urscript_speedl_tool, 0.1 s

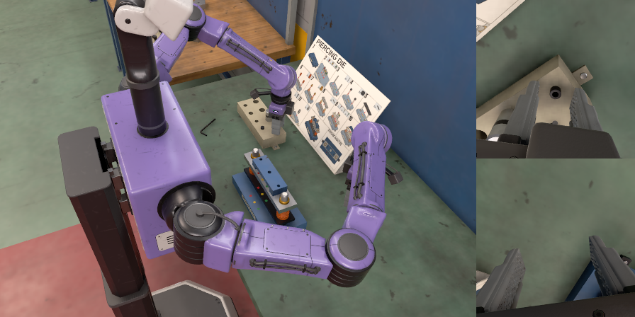R 316 924 768, 0 100 0, -53 0 -85, 72. L 134 1012 1147, 0 100 0, -37 0 -93, 37. Base. Camera 1077, 0 71 70, 100 1 0

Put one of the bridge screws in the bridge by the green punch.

speedl(in_tool([0.000, 0.000, 0.000, 0.00, 0.00, 0.00]), a=5) # right
rq_move(60) # right
speedl(in_tool([0.000, 0.000, 0.000, 0.00, 0.00, 0.00]), a=5) # left
rq_move(155) # left
set_base([0.000, 0.000, 0.00])
